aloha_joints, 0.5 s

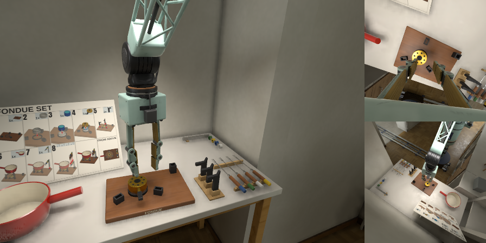R joints -7 64 63 0 52 -6, 1029 116 837, 1 0 -100, 23 -97 0, 58. Torso joints 161. Camera 462 223 1200, 87 -36 -34, -37 -93 3
[-0.117, 1.124, 1.108, -0.005, 0.904, -0.110, 0.33, 0.161]

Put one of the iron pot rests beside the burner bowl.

[0.010, 1.036, 1.222, 0.001, 0.883, -0.934, 0.22, 0.161]
